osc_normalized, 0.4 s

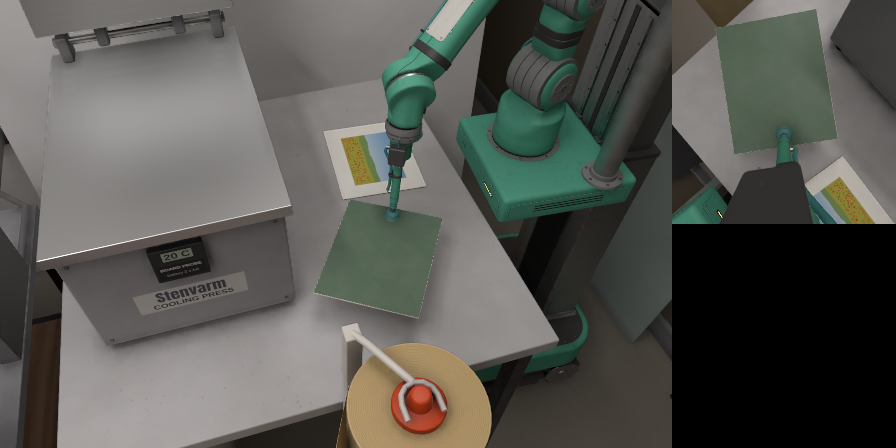R 447 204 75, 11 20 -97, 88 -47 0, 0. Camera 701 963 990, -11 -64 -76, -98 20 -2

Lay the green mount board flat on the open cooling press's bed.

[-0.050, -0.007, 0.134, -0.004, 0.002, 0.000, 1.00]
